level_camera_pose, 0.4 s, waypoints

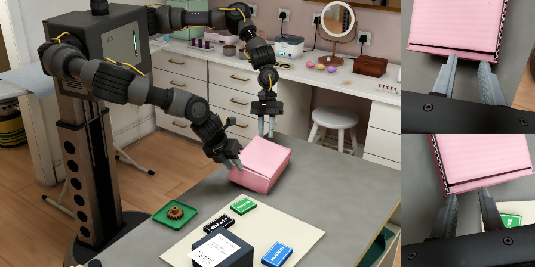R 91 787 1247, 42 86 28, 83 -24 -51, 28. L 220 786 1456, -6 86 -50, -83 24 51, 28. Base. Camera 881, -1 47 88, 100 2 0
R523697562542586528583476449028 L555696614494586450417524551028 B500500500

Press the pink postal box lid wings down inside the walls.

R521696564515588545585512448028 L552695615466588466416488552028
